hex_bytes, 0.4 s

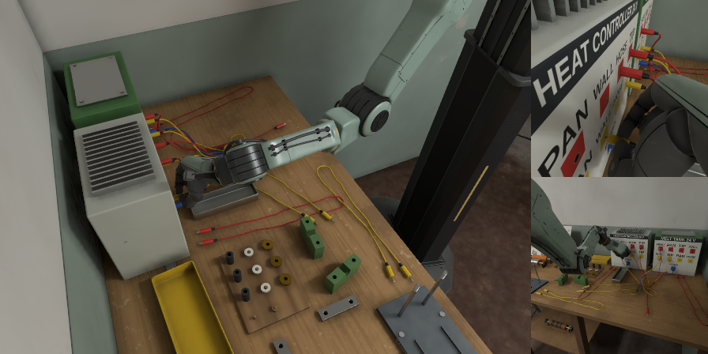R -209 728 587, -46 86 -20, -38 1 93, 0, tips 21 49 128, 24 73 131, 8 54 76, -14 52 67. Base. Camera 827, 0 74 67, 100 1 0

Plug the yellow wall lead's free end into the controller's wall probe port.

8707FB8377FA7F8806FFF80F8557BB8197B57B5800800800800800800800800800
